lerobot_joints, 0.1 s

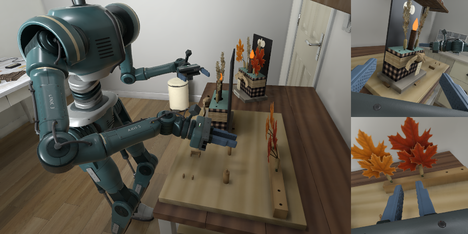R joints 33 44 -60 106 -25 -49 -97, 583 -192 131, 97 7 -24, 7 -100 -1, 22. L joints -18 19 23 112 110 -68 101, 388 243 164, 58 -82 1, -82 -58 -1, 110. Torso joints 450. Base. Camera 594 -761 545, -27 82 -50, 96 27 -7
{"right_j1.pos": 33.1, "right_j2.pos": 44.1, "right_j3.pos": -60.2, "right_j4.pos": 105.5, "right_j5.pos": -24.6, "right_j6.pos": -48.5, "right_j7.pos": -96.7, "right_grip.pos": 20, "left_j1.pos": -17.6, "left_j2.pos": 19.0, "left_j3.pos": 23.0, "left_j4.pos": 111.9, "left_j5.pos": 110.3, "left_j6.pos": -68.0, "left_j7.pos": 101.2, "left_grip.pos": 100, "t1.pos": 450.2, "forward.pos": 0.0, "left.pos": 0.0, "turn_left.pos": 0.0}

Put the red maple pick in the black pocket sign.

{"right_j1.pos": 34.8, "right_j2.pos": 42.3, "right_j3.pos": -59.2, "right_j4.pos": 94.9, "right_j5.pos": -26.9, "right_j6.pos": -40.5, "right_j7.pos": -94.0, "right_grip.pos": 20, "left_j1.pos": -17.6, "left_j2.pos": 19.0, "left_j3.pos": 23.0, "left_j4.pos": 111.8, "left_j5.pos": 110.4, "left_j6.pos": -68.0, "left_j7.pos": 101.1, "left_grip.pos": 100, "t1.pos": 450.2, "forward.pos": 0.0, "left.pos": -0.1, "turn_left.pos": 0.0}
